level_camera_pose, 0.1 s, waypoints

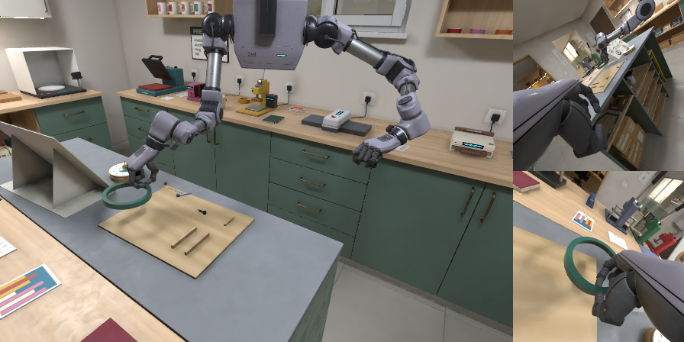R -366 490 823, 0 100 -1, -78 -1 -62, 0, tips 14 36 108, 22 55 109, 5 44 65, -12 41 58, -27 38 53. L 377 430 886, -32 94 -9, 91 34 26, 10, tips 15 -29 108, 22 -64 109, 5 -44 74, -11 -40 66, -27 -38 59. Base. Camera 1453, 1 46 89, 100 -2 0
R408622456500600499422499438000t500500500i500500500m500500500r500500500l500500500 L594607471468594491591534526010t500500500i500500500m500500500r500500500l500500500 B500500500

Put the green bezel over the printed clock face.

R409620464500600500416500445001t504513493i499489493m500500499r500500499l500500499 L594607471467594491591534525009i500502499r500501500
